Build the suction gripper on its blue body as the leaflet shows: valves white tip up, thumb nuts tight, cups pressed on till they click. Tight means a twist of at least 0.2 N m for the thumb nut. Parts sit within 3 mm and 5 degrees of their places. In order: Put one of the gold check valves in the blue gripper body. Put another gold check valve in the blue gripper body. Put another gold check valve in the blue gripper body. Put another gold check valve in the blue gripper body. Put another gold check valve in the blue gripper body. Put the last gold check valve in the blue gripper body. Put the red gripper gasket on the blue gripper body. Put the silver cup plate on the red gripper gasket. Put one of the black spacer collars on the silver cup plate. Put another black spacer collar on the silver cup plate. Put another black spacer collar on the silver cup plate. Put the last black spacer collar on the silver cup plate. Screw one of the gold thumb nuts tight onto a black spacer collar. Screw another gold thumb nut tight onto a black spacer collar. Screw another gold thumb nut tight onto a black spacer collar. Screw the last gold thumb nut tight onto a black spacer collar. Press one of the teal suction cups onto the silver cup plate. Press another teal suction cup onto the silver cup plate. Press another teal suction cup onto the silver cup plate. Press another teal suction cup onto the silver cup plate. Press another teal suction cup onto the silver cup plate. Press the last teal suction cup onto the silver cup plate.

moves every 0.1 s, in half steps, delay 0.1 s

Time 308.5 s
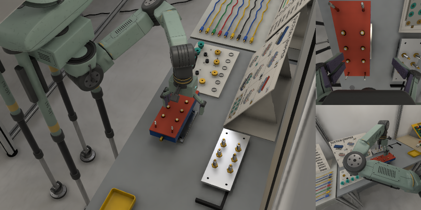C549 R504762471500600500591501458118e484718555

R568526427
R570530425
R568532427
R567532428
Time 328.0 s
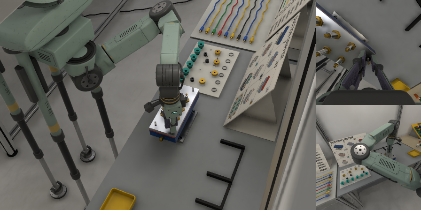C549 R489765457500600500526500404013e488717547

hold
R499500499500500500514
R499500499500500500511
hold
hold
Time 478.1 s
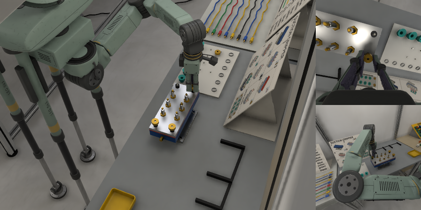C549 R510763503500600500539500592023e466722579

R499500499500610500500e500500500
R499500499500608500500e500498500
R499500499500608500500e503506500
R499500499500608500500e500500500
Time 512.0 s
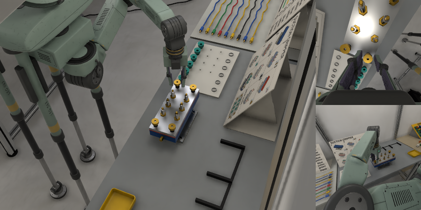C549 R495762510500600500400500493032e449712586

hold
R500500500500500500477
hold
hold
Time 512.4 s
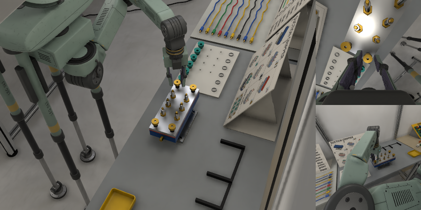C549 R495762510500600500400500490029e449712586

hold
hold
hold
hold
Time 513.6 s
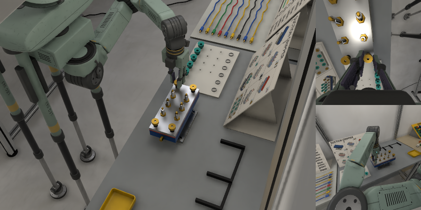C549 R495762510500600500429500570023e454721588

R500500500500610500500e501504501
R499500499500608500500e496490498
R499500499500612500500e501500499
R499500499500610500500e501500499
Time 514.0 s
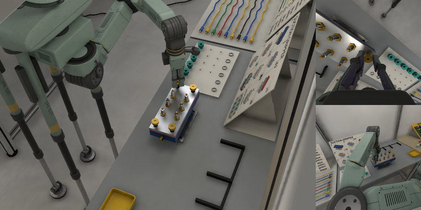C549 R495762510500600500503500600023e454721588

R500500497500610500500e504504499
R500500497500608500500e504504499
R500500497500612500500e501500499
R499500499500610500500e499496499
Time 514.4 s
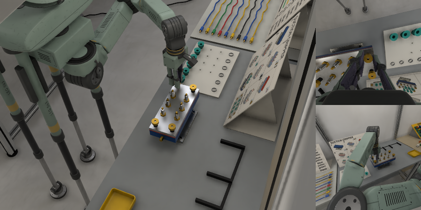C549 R496762510500600500575500567023e454722587

R499500499500610500500e499494499
R497500497500610500500e499494499
R497500497500610500500e504504499
R497500497500612500500e501500499
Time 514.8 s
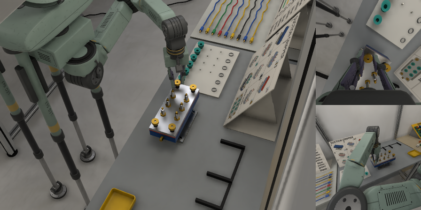C549 R496762510500600500600500492023e454722587

R497500497500610500500e503504500
R497500497500610500500e503504500
R497500497499612501500e496494501
R497500497499612501500e497496500
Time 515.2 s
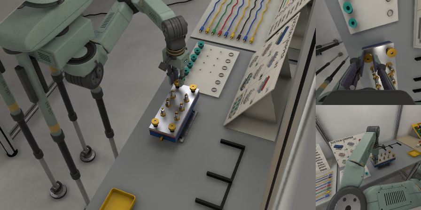C549 R496762510500600500561500421023e454721587

R496500498500608500500e500502500
R496500498500608500500e500500500
R496500498500610500500e506508500
R497500500500608500500e506510500
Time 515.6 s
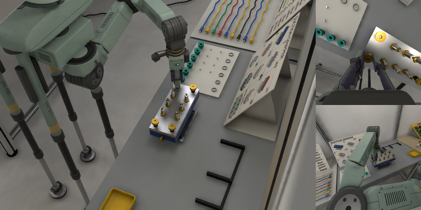C549 R496762509500600500484500401023e454722587

R497500500501606501500e506510500
R497500500501586501500
R497500500500564500515
R497500500500534500509
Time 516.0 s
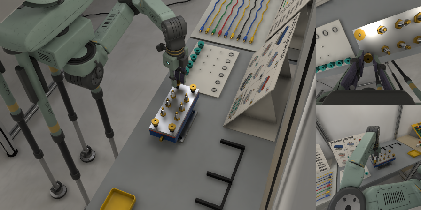C549 R495762509500600500424500435023e457726587

hold
R500500500501502501500
Re499492499
hold
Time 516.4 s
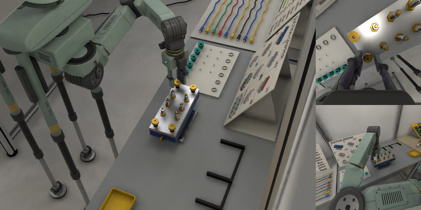C549 R495762509500600500418500443032e457727587

hold
hold
R501500499500472500500
R501500499500444500500
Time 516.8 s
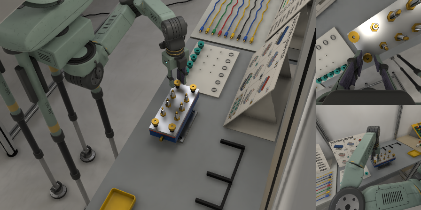C549 R495762509500600500420500440032e457725587

R500500500499420499500
R500500500499402499500e467448500
R500500500500392500500
R500500500500390500500e476460495
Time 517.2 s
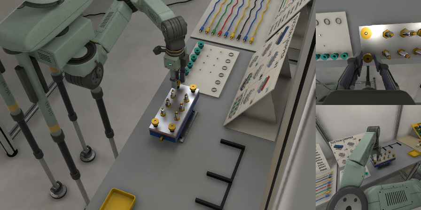C549 R495763509500600500472500404032e451715587

R501500501500390500500e490486498
R501500501500390500500e499500501
R500500500500392500500e501502501
R500500500500392500500e499500501
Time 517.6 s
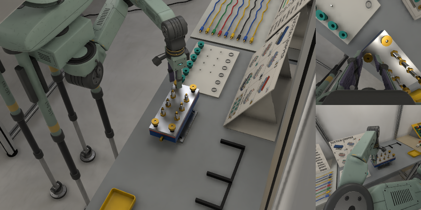C549 R495763509500600500551500414032e450713586

R501500501500390500500e499500501
R501500501500390500500e500502500
R500500500500392500500e500502500
R500500500500392500500e500502500
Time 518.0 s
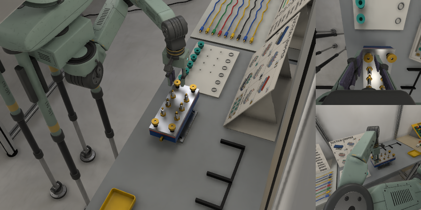C549 R496763509500600500598500479032e450713586

R500498500500392500500e499500501
R500500500500390500500e499500501
R499500501500390500500e500500500
R499500501500390500500e500502500
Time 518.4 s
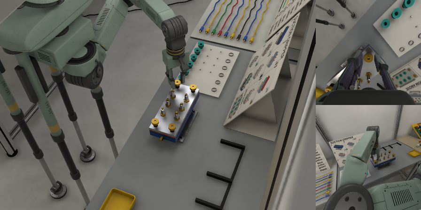C549 R495763509500600500583500556032e449713587

R500500500500390500500e500500500
R500500500500392500500e501502499
R500500500500390500500e506508500
R500500500500390500500e500500500
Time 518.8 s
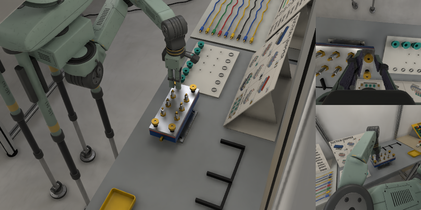C549 R495762510500600500516500599032e450714587

R500500500501390501500e499496499
R499500501501392501500e503504500
R500500500500392500500e500500500
R500500500500392500500e499496499
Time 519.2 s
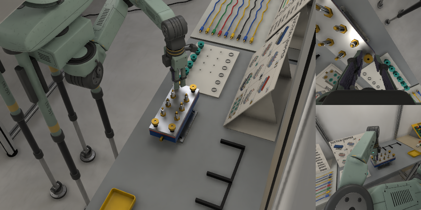C549 R495762510500600500439500579032e449714587

R499500499500390500500e503504500
R499500499500394500500e499498499
R500500500501414501500e503502500
R500500500501438501500e503502500
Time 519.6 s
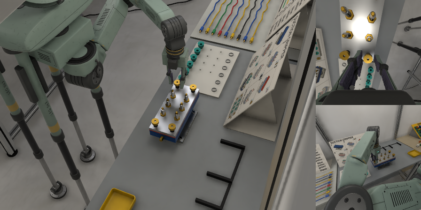C549 R495762509500600500401500512032e450714587

R500500500500466500500
R500500500
hold
R500500500500502500477
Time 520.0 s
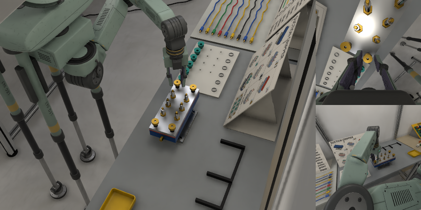C549 R495762509500600500400500490032e449713586

hold
R500500500500500500500
hold
hold
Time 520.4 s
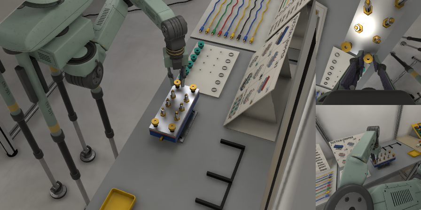C549 R495762509500600500400500491023e449713586

hold
hold
hold
R497500500500526500500
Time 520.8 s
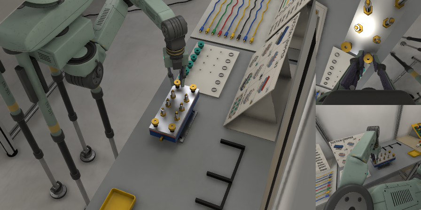C549 R495762509500600500400500491023e449713586

R497500500500556500500
R497500500500584500500e528550507
R499500501500600500500e522540504
R499500501500610500500e513524502
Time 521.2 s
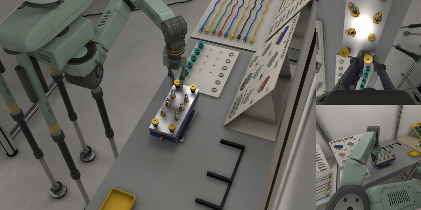C549 R495762510500600500407500537023e454721587

R500500500500608500500e501502499
R500500500500612500500e503506500
R500500500500610500500e500502500
R500500500500610500500e494490500
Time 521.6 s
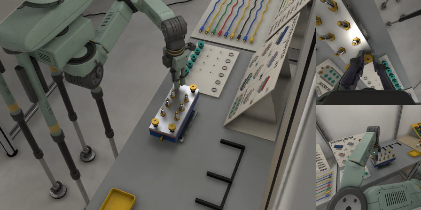C549 R495762510500600500463500593023e454722588

R500500500500608500500e500498500
R500500500500608500500e503504500
R501500499500610500500e501500499
R500500497500608500500e504504499
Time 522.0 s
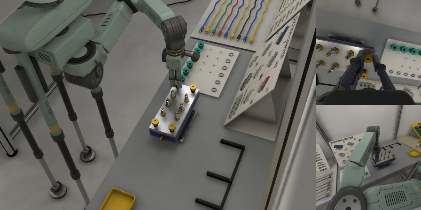C549 R495763510500600500542500591023e454721588

R500500497500610500500e501500499
R500500497500612500500e503504500
R500500497500610500500e501500499
R500500497500610500500e496490498
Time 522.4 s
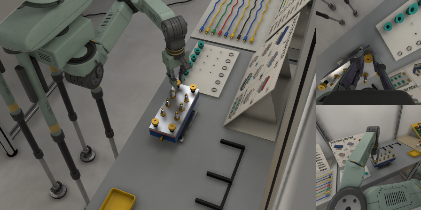C549 R496763510500600500595500531023e454722588

R500500497500610500500e500498500
R497500497500608500500e503500497
R497500497499610501500e501500499
R497500497499612501500e504506499
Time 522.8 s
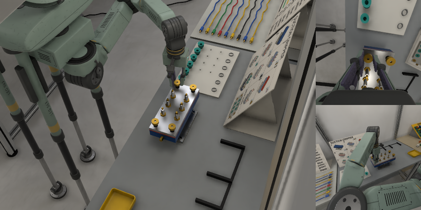C549 R496763510500600500588500452023e454721587

R497500497500608500500e501500499
R497500497500610500500e497494500
R497500497500608500500e501500499
R496500498501608501500e500498500
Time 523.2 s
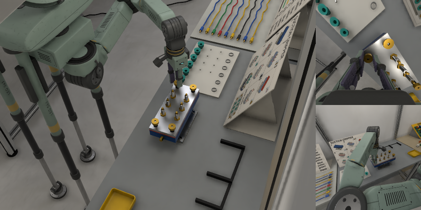C549 R496763510500600500524500403023e454722587

R496500498501608501500e503502500
R496500498501610501500e503502500
R496500498501606501500e511518500
R497500500500586500500
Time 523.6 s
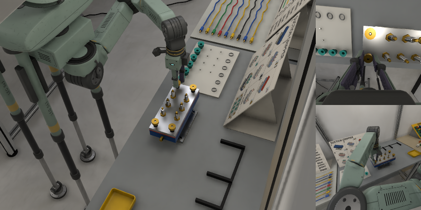C549 R496763509500600500446500416023e455724587

R497500500500562500515
R497500500500534500509
hold
hold
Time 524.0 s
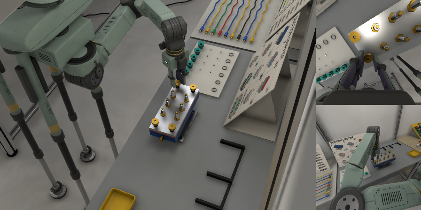C549 R495763509500600500418500442030e458728587

hold
hold
R500500500500474500500e492482500
R500500500500446500500
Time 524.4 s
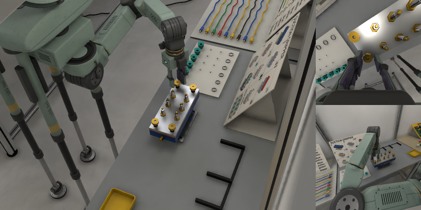C549 R495763509500600500423500436032e457727587

R500500500501420501500e477454499
R500500500499404501500
R501500499500396500500
R500500500500394500500
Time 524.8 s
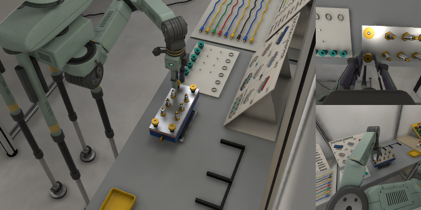C549 R495763509500600500480500402032e452717587

R501498501500394500500e483472496
R500500500500394500500e499502501
R501500499500394500500e501504501
R500500500500392500500e499500501
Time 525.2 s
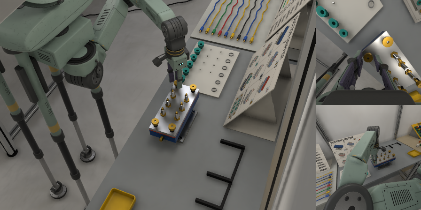C549 R495763509499600500556500417032e450714586

R501500501500392500500e499498501
R501500501500394500500e499500501
R501500501500392500500e500502500
R500500500501394499500e501504501
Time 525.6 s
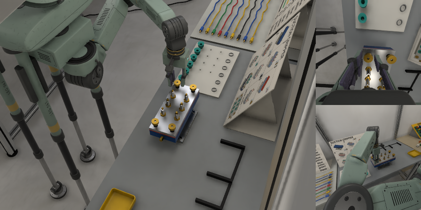C549 R496763509499600500599501483032e450713586

R500500500501394499500e500500500
R500500500500392500500e500502500
R499500501500394500500e501504501
R499500501500392500500e496496501
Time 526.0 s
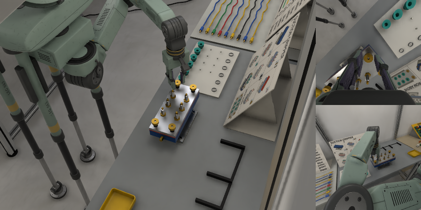C549 R496763510500600500581500559032e450714587

R500500500500392500500e497496500
R500500500500394500500e503506500
R500500500500394500500e500500500
R500500500500392500500e500500500
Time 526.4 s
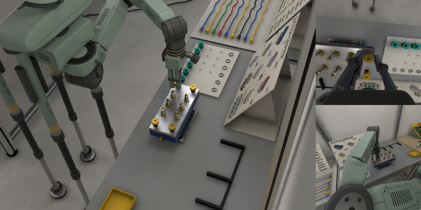C549 R496763510500600500514500599032e449713587

R497500500500394500500e504508502
R499500499500394500500e500500500
R500500500500392500500e500500500
R500500500500396500500e494490497
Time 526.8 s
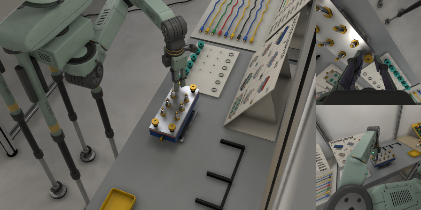C549 R495763510500600500439500580032e450714587

R500500500500414500500e500500500
R500500500500440500500e503504500
R500500500500466500500
hold
